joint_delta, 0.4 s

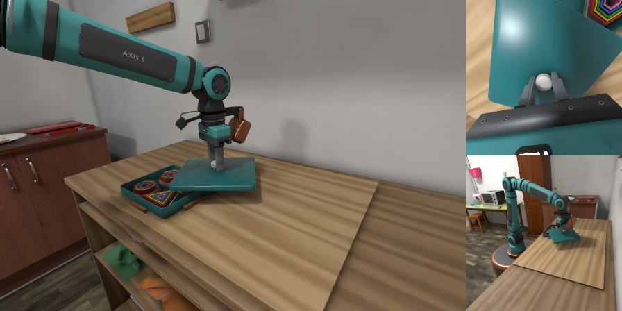R joints 6 5 104 0 71 7, 689 -71 93, 0 0 -100, 24 97 0, 29. Base. Camera 304 -543 340, 65 68 -34, 71 -70 -5

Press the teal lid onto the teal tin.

R441434574500492759490 B500500500
